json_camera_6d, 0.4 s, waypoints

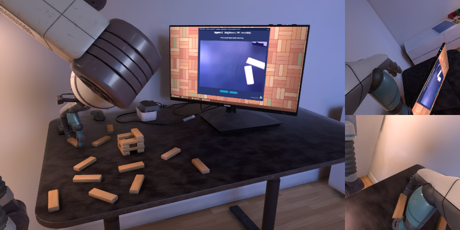R -358 86 1010, 1 95 32, -69 -22 69, 47, tips 21 11 153, 21 103 154, 9 54 92. L 99 -541 1041, 1 95 32, -86 17 -47, 119, tips 21 14 152, 30 -130 154, 6 -130 154. Camera 424, -1 -95 -32
{"right": {"position": [-0.358, 0.086, 1.010], "rotation": [-0.720, 0.227, -0.656, -0.694, -0.220, 0.686], "gripper": 0.047, "thumb": [0.021, 0.011, 0.153], "index": [0.021, 0.103, 0.154], "middle": [0.009, 0.054, 0.092]}, "left": {"position": [0.099, -0.541, 1.041], "rotation": [0.503, 0.273, -0.820, -0.864, 0.167, -0.475], "gripper": 0.119, "thumb": [0.021, 0.014, 0.152], "index": [0.030, -0.130, 0.154], "middle": [0.006, -0.130, 0.154]}}

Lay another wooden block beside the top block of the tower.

{"right": {"position": [-0.358, 0.083, 1.009], "rotation": [-0.720, 0.227, -0.656, -0.694, -0.218, 0.687], "gripper": 0.032, "thumb": [0.022, 0.023, 0.153], "index": [0.022, 0.092, 0.154], "middle": [0.009, 0.054, 0.085]}, "left": {"position": [0.099, -0.542, 1.041], "rotation": [0.503, 0.273, -0.820, -0.864, 0.168, -0.474], "gripper": 0.119, "thumb": [0.021, 0.013, 0.152], "index": [0.030, -0.130, 0.154], "middle": [0.006, -0.130, 0.154]}}
